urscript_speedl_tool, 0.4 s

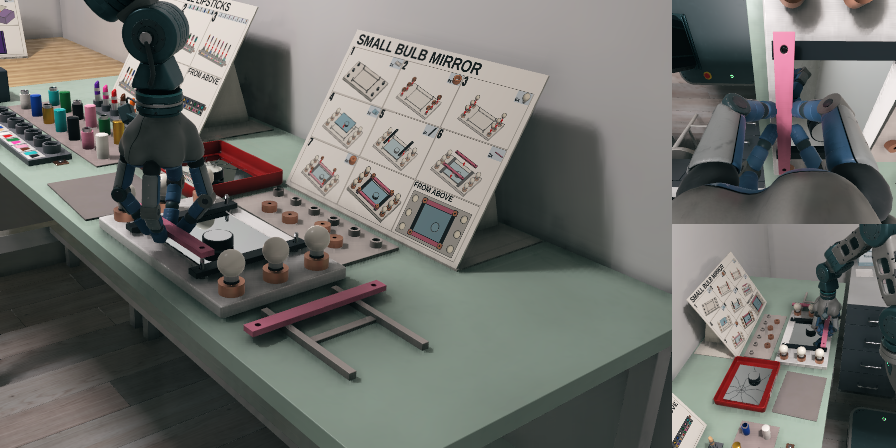R -218 441 1040, 0 100 0, 100 0 -10, 28, tips 0 -23 156, 24 0 157, 0 24 156, -23 0 156. Camera 501, 1 38 92, 100 -4 0

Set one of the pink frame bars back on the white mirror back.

speedl(in_tool([-0.002, 0.000, 0.006, 0.00, 0.00, 0.02]), a=5)
rq_move(234)
set_thumb([0.000, 0.000, 0.000])
set_index([0.000, 0.000, 0.000])
set_middle([0.000, 0.000, 0.000])
set_ring([0.000, 0.000, 0.000])
